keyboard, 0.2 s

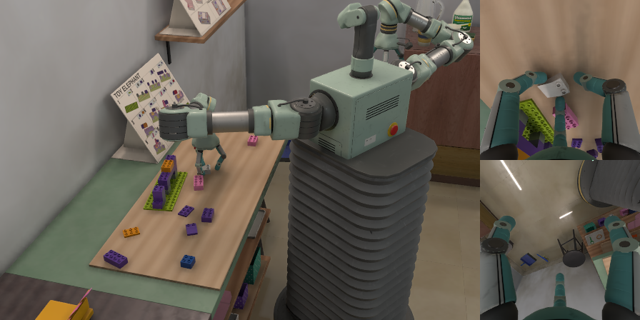R 532 817 1988, 0 100 0, -96 0 -29, 142, tips 0 -82 147, 71 41 147, -71 41 147. L -144 1027 1643, 0 100 0, 100 0 6, 49, tips 0 33 146, 28 -16 147, -28 -16 147. Base. Camera 1056, -1 52 85, 100 3 0

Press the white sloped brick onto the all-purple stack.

L> x16 thumb 0 -10 0 index -9 4 0 middle 9 5 0
